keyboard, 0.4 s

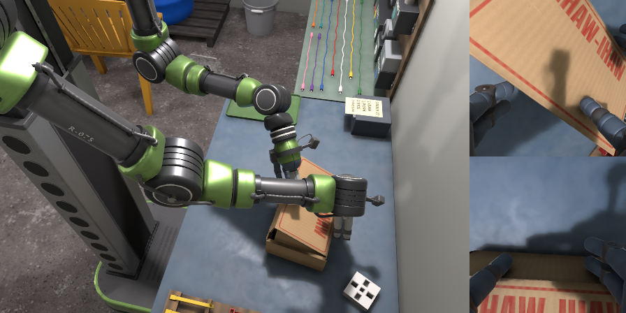R 249 842 443, 14 99 -2, -23 2 -97, 79, tips 0 -48 146, 12 48 147, -12 48 147. L 113 783 504, 13 97 -23, 27 -25 -93, 74, tips 0 45 146, 12 -44 146, -12 -48 146. Base. Camera 1684, -3 79 61, 100 4 0

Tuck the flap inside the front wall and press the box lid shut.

R> z2 L> d5 f9 s1 k4 e3 j2 z2 thumb 0 3 0 index 0 -3 1
